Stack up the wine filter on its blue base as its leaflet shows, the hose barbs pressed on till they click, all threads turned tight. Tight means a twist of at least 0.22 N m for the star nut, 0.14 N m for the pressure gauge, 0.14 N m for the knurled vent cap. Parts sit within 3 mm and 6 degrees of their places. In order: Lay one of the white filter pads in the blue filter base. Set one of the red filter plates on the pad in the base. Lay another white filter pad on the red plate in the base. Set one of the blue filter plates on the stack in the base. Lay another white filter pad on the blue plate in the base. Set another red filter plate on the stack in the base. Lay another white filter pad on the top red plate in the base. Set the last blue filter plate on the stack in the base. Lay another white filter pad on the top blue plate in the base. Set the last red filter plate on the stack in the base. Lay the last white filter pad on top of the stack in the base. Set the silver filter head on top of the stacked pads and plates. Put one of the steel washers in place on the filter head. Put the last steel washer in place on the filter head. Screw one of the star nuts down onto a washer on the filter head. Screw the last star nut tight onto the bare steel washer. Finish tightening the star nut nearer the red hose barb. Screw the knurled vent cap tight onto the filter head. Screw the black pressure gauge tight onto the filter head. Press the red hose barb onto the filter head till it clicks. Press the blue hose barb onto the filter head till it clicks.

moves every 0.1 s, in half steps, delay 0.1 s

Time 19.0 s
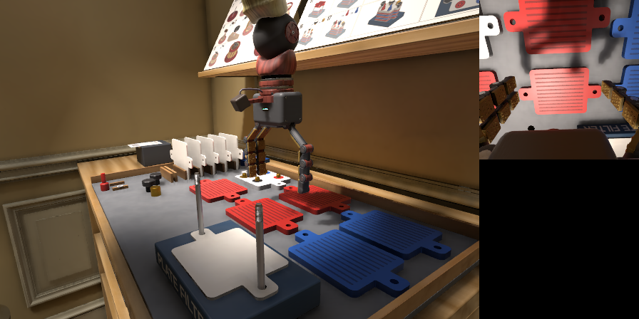C513 R520546388500600500553500415132e474389352

R501538499
R498530496
R497524495
R498512496
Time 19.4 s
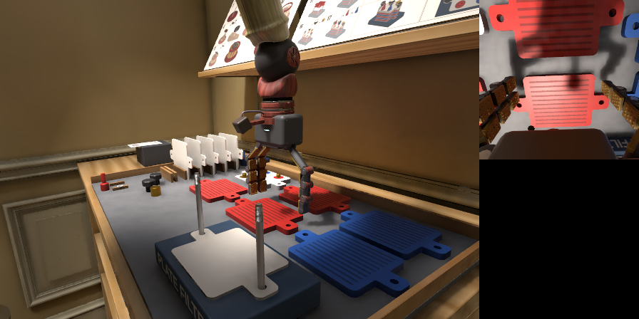C513 R520556388500600500553500415132e476397353

hold
R499498499
R499496499500500500478
hold
hold
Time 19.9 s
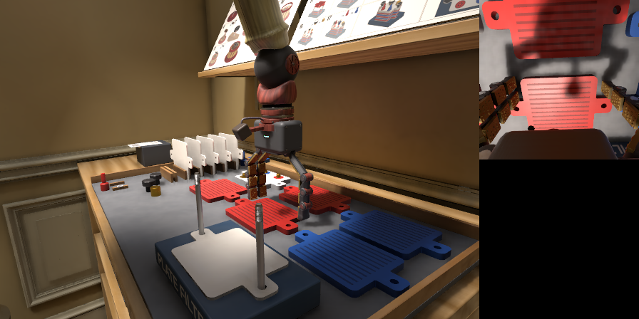C513 R520558388500600500553500415132e477398354

hold
hold
hold
hold
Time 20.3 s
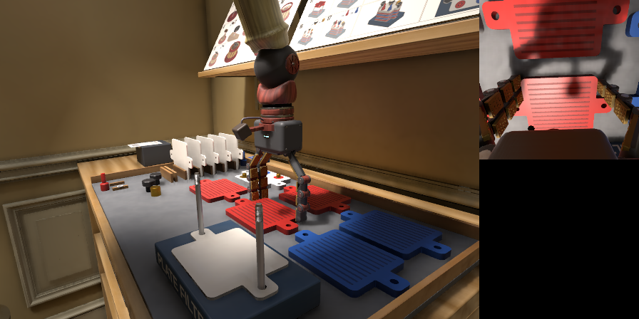C513 R520558388500600500553500415119e477398354

hold
hold
hold
hold
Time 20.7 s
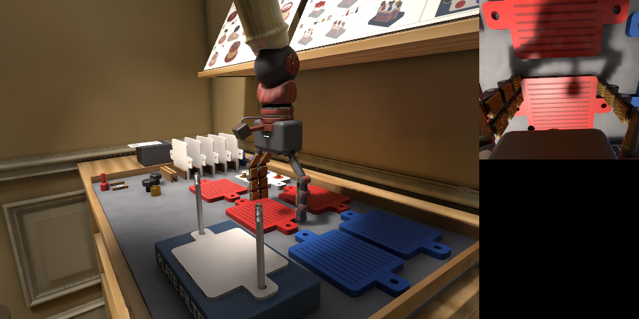C513 R520558388500600500553500415119e477398354

hold
R500478497
R500456494
R497430482
R491416465
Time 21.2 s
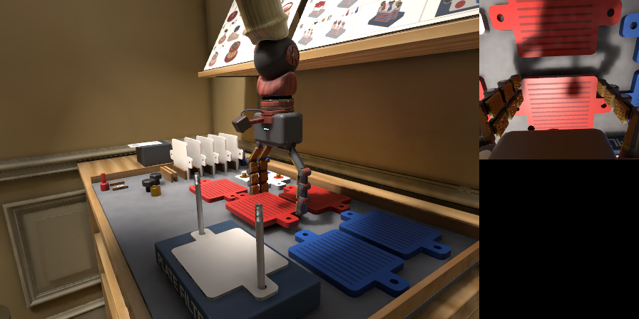C513 R520553387500600500553500415119e476395353

R488410450
R488412438
R486420431
R486428426
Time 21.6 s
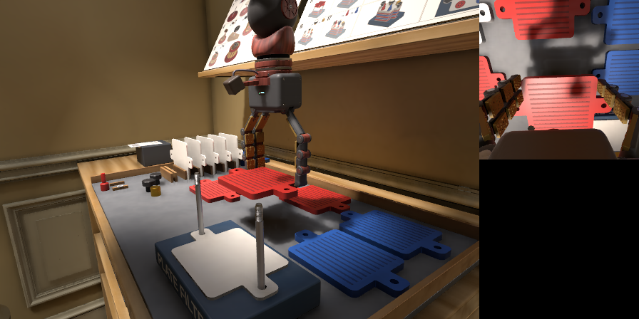C513 R517534375501600501553500415119e471375343

R484436419
R481440413
R479450409
R480462405
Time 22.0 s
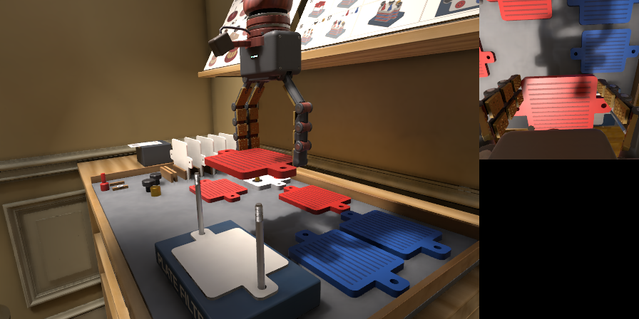C513 R513523361500600501553500415119e468365334

R480478405
R482490412
R485506436
R491514462
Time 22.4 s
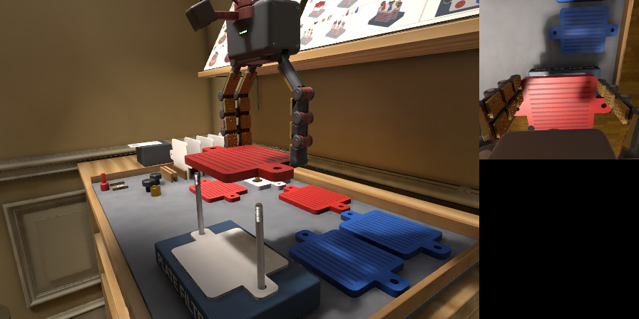C513 R509520342500600501553500415119e466357322

R496512483
hold
hold
hold
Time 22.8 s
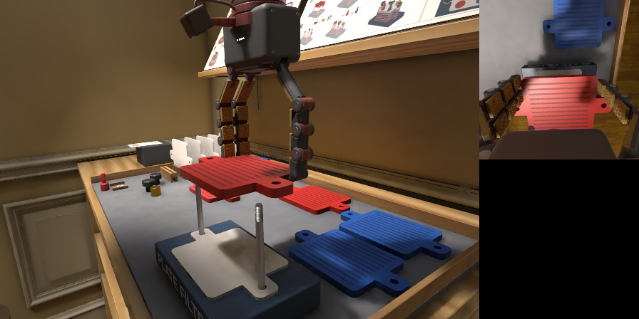C513 R509522340500600500553500415119e467358322

hold
hold
R490500491
R479502484
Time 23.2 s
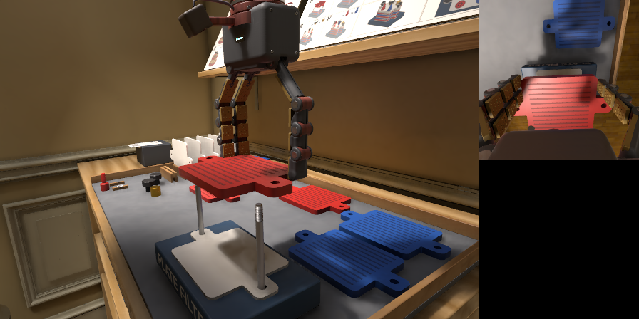C513 R508522340500600500553500415119e467358321

R473502482
R479500484
R490498491
hold
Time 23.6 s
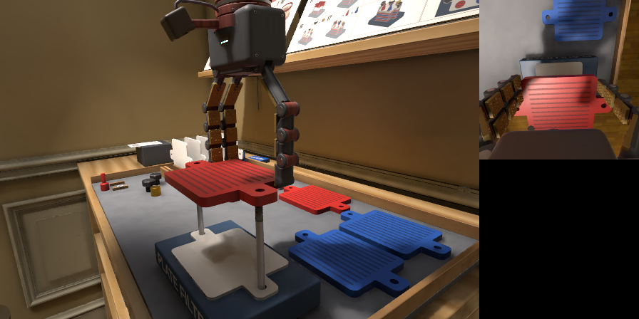C513 R504523337500600500553500415119e466358321

hold
hold
hold
R497498497
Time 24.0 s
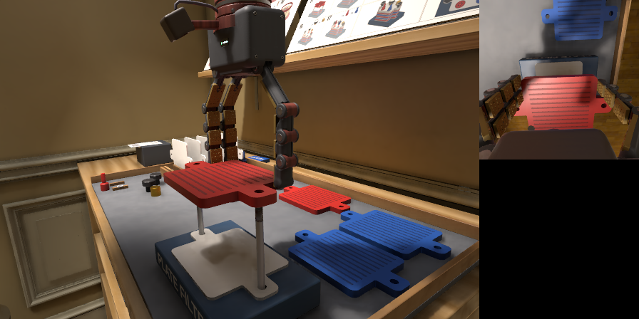C513 R504523337500600500553500415119e466358321

R497502497
R497506497
R500506497501498501500
R500506497
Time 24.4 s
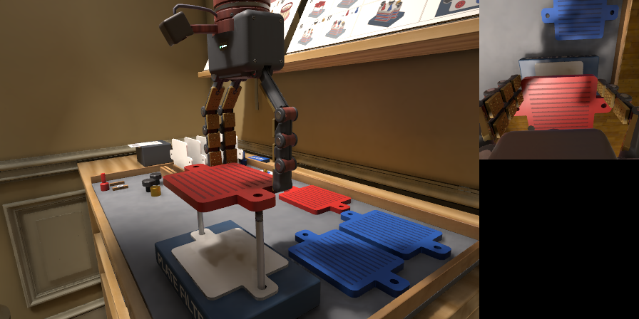C513 R504525337500600500553500415119e467358321

R498506496
R498508496
R497506497
R499506499
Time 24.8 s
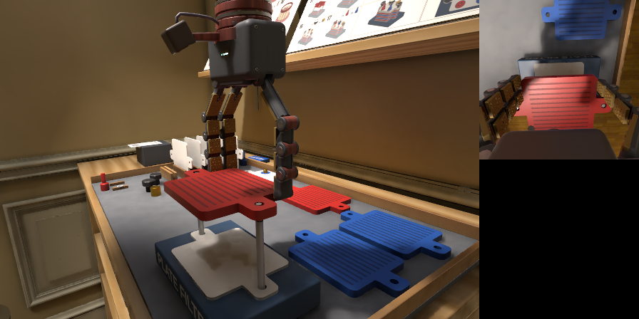C513 R504527337499600500553501415119e469361321

R500506497
R500508497
R500506497
R499504499
